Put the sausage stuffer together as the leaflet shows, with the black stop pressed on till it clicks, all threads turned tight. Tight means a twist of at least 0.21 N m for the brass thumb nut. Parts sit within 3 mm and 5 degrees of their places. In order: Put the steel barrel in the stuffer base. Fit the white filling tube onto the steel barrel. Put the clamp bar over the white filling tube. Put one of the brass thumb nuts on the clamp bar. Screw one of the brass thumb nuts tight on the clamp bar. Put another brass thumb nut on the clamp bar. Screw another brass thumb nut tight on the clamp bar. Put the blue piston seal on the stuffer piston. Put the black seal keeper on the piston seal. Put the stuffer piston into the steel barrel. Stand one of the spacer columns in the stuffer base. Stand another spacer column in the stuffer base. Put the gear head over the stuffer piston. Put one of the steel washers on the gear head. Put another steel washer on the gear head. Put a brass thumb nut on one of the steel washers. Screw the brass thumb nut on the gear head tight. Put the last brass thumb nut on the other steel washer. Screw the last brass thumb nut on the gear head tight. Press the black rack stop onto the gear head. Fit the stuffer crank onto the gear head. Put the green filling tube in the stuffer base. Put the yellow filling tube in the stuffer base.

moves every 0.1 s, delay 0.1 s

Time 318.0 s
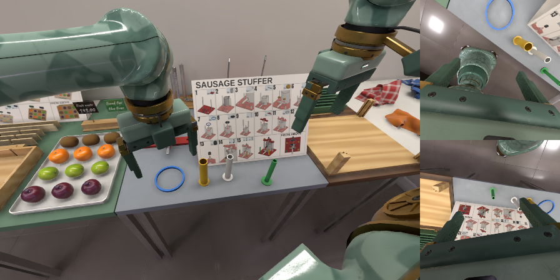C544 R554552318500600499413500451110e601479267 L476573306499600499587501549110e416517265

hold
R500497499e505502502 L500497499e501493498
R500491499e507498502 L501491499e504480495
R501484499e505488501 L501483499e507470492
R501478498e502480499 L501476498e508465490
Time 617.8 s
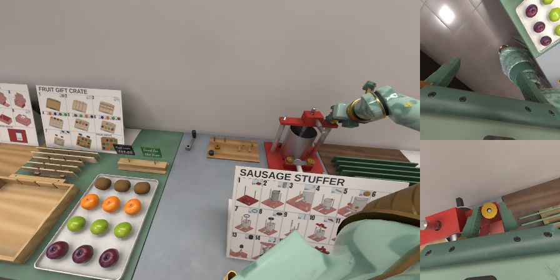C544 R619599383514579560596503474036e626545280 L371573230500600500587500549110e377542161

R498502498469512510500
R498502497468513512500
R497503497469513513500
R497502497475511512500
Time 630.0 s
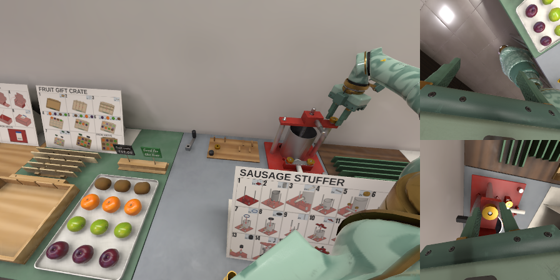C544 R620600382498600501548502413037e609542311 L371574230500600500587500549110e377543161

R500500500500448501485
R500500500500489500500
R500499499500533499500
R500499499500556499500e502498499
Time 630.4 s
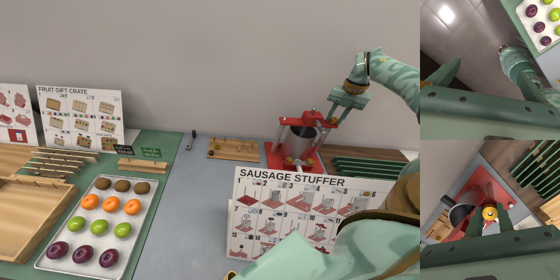C544 R620601382498600501565502424027e609542311 L371574230500600500587500549110e377542161

R500499500500560500493
R500499500499560500500
R500499500499561500504
R500499500499561499500
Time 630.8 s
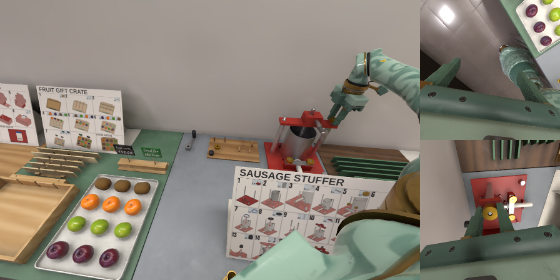C544 R620601382497600501482501402027e609542311 L371574230500600500587500549110e377543161

R500499500499560499500
R500499500499560500500
R500499501499560500500
R500499501499560500500
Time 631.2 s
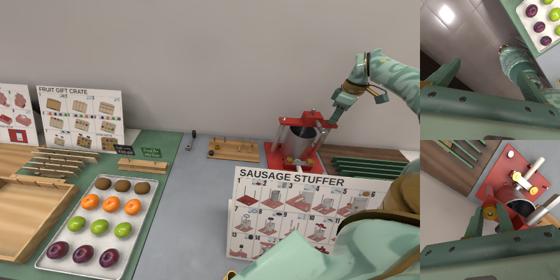C544 R620601382497600501413498451027e609543311 L371574230500600500587500549110e377543161

R500499501499556500500
R501499501500536500500
R501499501500514500500
hold
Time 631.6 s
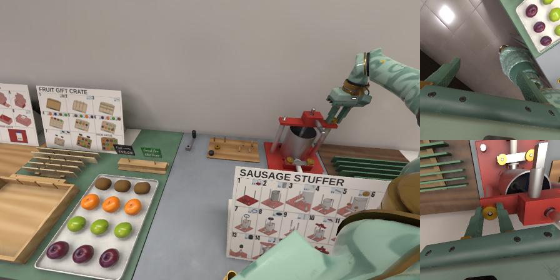C544 R619601382497600501400497503027e609543311 L371574230500600500587500549110e377543161

hold
R500500500500500500500
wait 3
R501499501501475500510
R501499501501451500500
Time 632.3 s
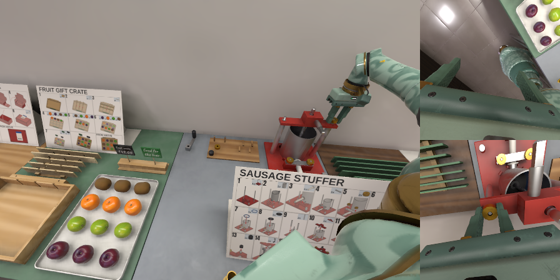C544 R619601382497600501400497491031e609543311 L371574230500600500587500549110e377543161

R501499501501440500500
R500500500501440501500
R500499500501439501500
R500499499501440500500
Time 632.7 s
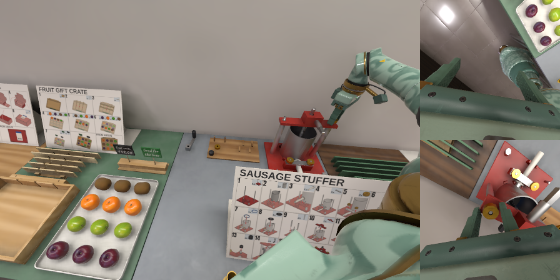C544 R620601383497600501435499424037e609543311 L371574230500600500587500549110e377543161

R500500500501440500500
R501500500501440500500
R500499500501440501500
R500499500501440501500
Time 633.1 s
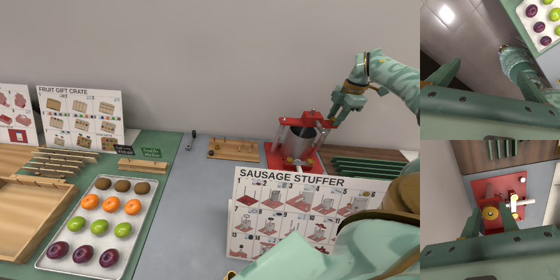C544 R620601383497600501517502401037e609543311 L371574230500600500587500549110e377543161

R500499500501440500500
R500500500501448500485
R500500499500488500500
R500500499499533500500
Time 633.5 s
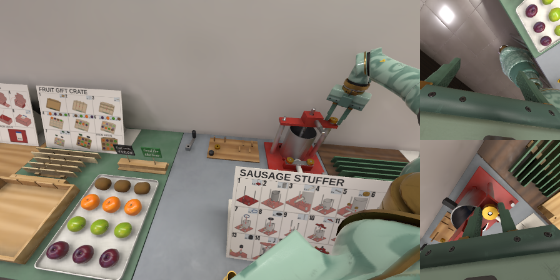C544 R620601383497600501580503440027e609543311 L371574230500600500587500549110e377543161

R500500499499556500500
R500500499499561499493
R500500500499560499504
R500500500499560499500
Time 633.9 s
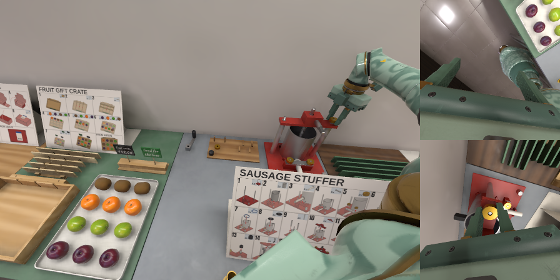C544 R620601383497600502515502401027e609543311 L371574230500600500587500549110e377543161

R500500500499561500500
R500500500499561500500
R500500500499560500500
R500500501499560500500
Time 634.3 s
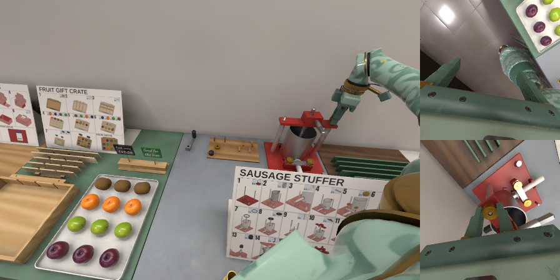C544 R620601382498600502433500426027e610544310 L371574230500600500587500549110e377543161

R500500501499560500500
R500500501499552500510
R501500501500512500500
R501500501500467501500e499496501
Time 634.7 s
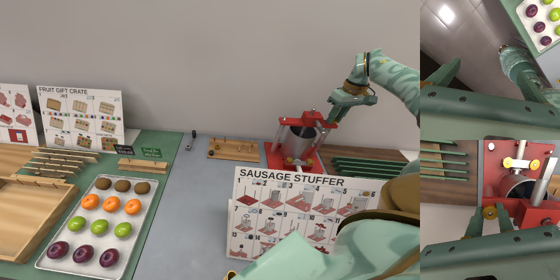C544 R620601383498600501400498492037e609544311 L371574230500600500587500549110e377543161

R500499500500444501500
R500498500501439500500
R500500499501440500500
R500500499501440501500
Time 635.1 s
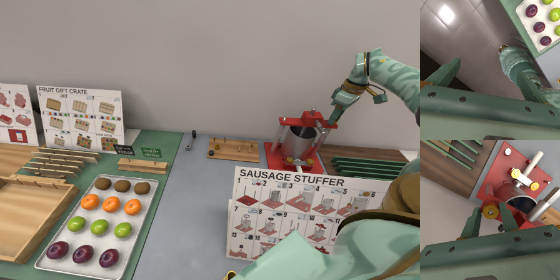C544 R620601383498600501435499424037e609543311 L371574230500600500587500549110e377543161

R500500500501440501500
R500499500501439500500
R500499500501439500500
R500499500501440500500
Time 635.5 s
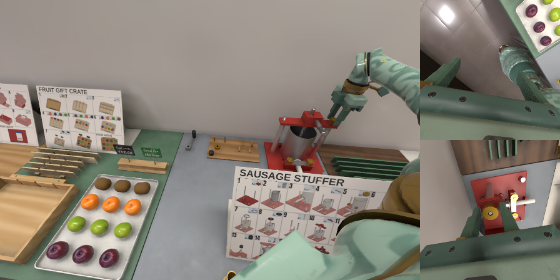C544 R619601383497600501517502402037e609543311 L371574230500600500587500549110e377543161

R500500500500440501500
R501500499500448500485
R500500500500489500500
R501499500500533500500
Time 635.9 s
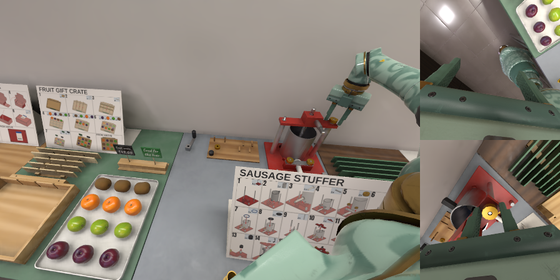C544 R620601382498600501580502441027e609543311 L371574230500600500587500549110e377543161

R500499500500556500500
R500499500499561499493
R500499500499560499504
R500499500499560499500
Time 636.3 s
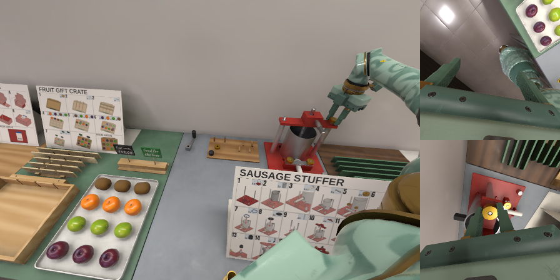C544 R619601383497600501515502401027e609543311 L371574230500600500587500549110e377543161

R500499500499560499500
R500499500499561500500
R500499500499561500500
R500499500499560500500
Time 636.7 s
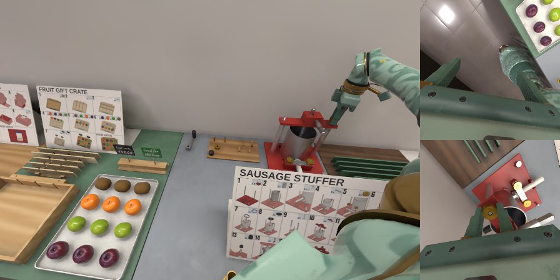C544 R620601382497600501433499426027e609544311 L371574230500600500587500549110e377543161

R500499501499560500500
R501499501499556500500
R501499501500536500500
hold
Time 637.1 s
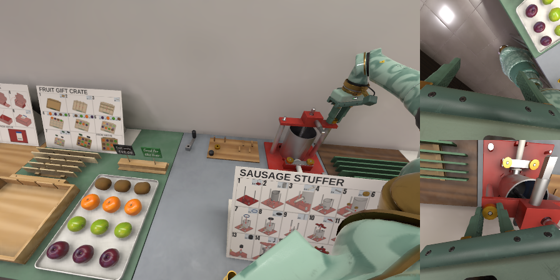C544 R620601382497600501400497501027e609544311 L371574230500600500587500549110e377543161

hold
hold
R500500500500500500500
hold
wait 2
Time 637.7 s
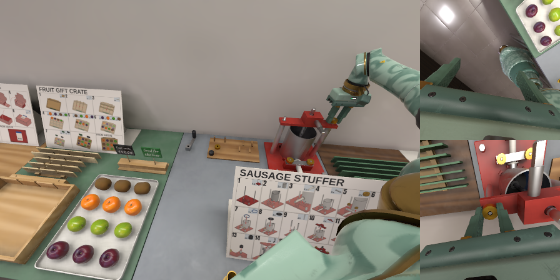C544 R619601382497600501400497503027e609544311 L371574230500600500587500549110e377543161

R501500501501475500510
R501499501501451500500
R501499500501440500500
R500499500501440500500
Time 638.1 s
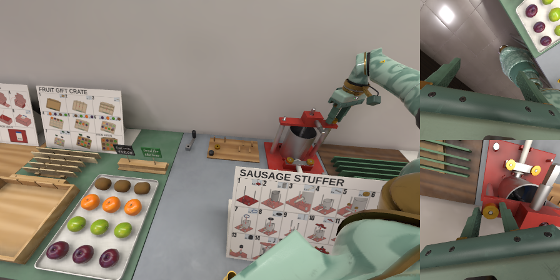C544 R620601382497600501414498449037e609544311 L371574230500600500587500549110e377543161

R500500500501440500500
R500500500500440500500
R500500500500440501500
R500499500501440501500
